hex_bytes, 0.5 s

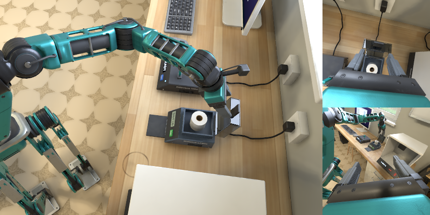R -443 584 26, 79 29 54, 62 -41 -67, 94. L 213 724 402, 49 87 -5, -11 1 -99, 64. Camera 954, 2 88 47, 100 -2 0

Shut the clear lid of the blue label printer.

8008008008008008000009188069937F181182750C
